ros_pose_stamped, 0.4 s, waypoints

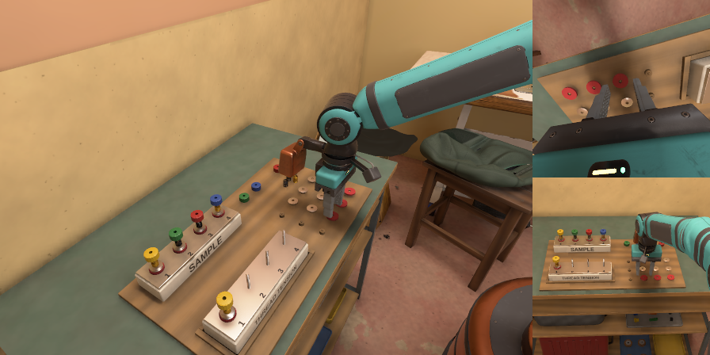R 685 -52 774, 0 0 -100, 31 95 0, 41. Camera 646 530 1279, 27 -76 -59, -95 -30 -4
pose: {position: {x: 0.6854, y: -0.0517, z: 0.7738}, orientation: {x: -0.159, y: -0.987, z: -0.002, w: 0.002}}
gripper: {position: 0.0411}

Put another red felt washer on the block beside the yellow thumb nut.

pose: {position: {x: 0.6850, y: -0.0517, z: 0.7484}, orientation: {x: -0.142, y: -0.990, z: -0.001, w: 0.001}}
